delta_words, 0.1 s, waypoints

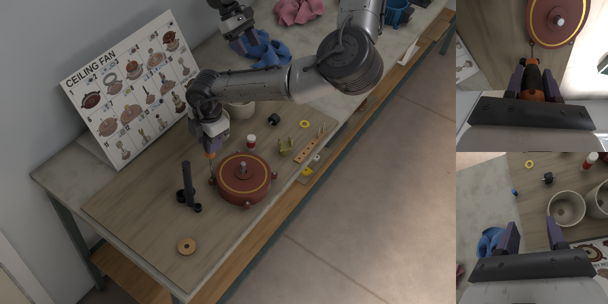R 61 926 1172, 48 75 -46, -68 0 -73, 50. L -48 900 765, 1 100 0, 63 -1 -78, 33. Base. Camera 1105, 0 78 63, 100 0 0

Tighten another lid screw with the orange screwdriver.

R right 1 near 1 tipaway 0 L right 1 near 1 ccw 37 close 33 B500500500
